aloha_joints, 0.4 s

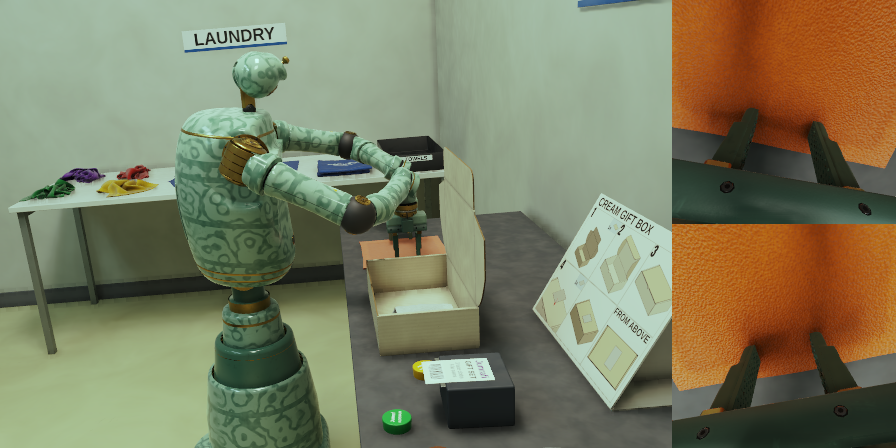R joints 68 21 -74 91 103 -118 15, 478 -82 25, 0 -1 -100, 100 -2 0, 50. L joints 82 26 -93 92 107 -98 7, 480 99 25, -1 0 -100, -100 1 1, 50. Torso joints 338. Base. Camera 269 -1857 638, 1 96 -27, 100 -3 -8
[1.437, 0.448, -1.617, 1.603, 1.869, -1.713, 0.117, 0.45, 1.192, 0.370, -1.285, 1.584, 1.799, -2.056, 0.263, 0.45, 0.338, 0.000, 0.000, 0.000]

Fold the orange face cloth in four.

[1.433, 0.447, -1.617, 1.597, 1.863, -1.709, 0.112, 0.45, 1.187, 0.368, -1.285, 1.580, 1.791, -2.051, 0.259, 0.45, 0.338, 0.000, 0.000, 0.000]
